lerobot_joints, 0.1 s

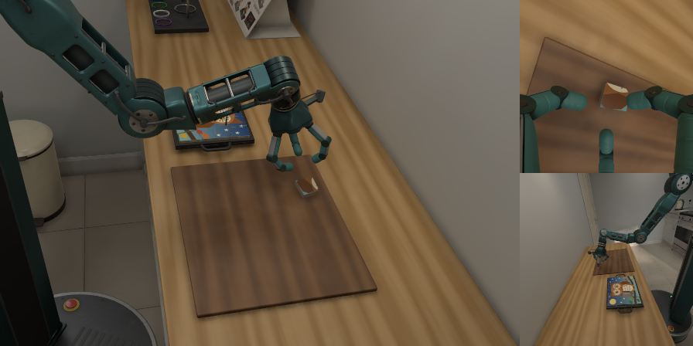R joints -27 30 80 28 -90 93, 549 259 67, 36 -5 -93, 34 -92 18, 51, tips 0 -33 138, 30 17 139, -30 17 139. Torso joints 746. Base. Camera 654 -712 809, -15 76 -63, 96 25 7
{"j1.pos": -26.5, "j2.pos": 29.7, "j3.pos": 79.6, "j4.pos": 28.2, "j5.pos": -89.6, "j6.pos": 92.6, "grip.pos": 35, "thumb_x.pos": 0.0, "thumb_y.pos": -33.5, "thumb_z.pos": 137.9, "index_x.pos": 29.6, "index_y.pos": 17.1, "index_z.pos": 139.1, "middle_x.pos": -29.8, "middle_y.pos": 17.2, "middle_z.pos": 139.0, "t1.pos": 745.9, "forward.pos": 0.0, "left.pos": 0.0, "turn_left.pos": 0.0}

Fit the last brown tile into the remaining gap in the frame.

{"j1.pos": -22.3, "j2.pos": 35.7, "j3.pos": 66.7, "j4.pos": 32.7, "j5.pos": -82.1, "j6.pos": 108.2, "grip.pos": 35, "thumb_x.pos": 0.0, "thumb_y.pos": -33.2, "thumb_z.pos": 137.7, "index_x.pos": 29.2, "index_y.pos": 16.9, "index_z.pos": 138.7, "middle_x.pos": -29.6, "middle_y.pos": 17.2, "middle_z.pos": 138.5, "t1.pos": 745.9, "forward.pos": -0.1, "left.pos": 0.0, "turn_left.pos": 0.0}
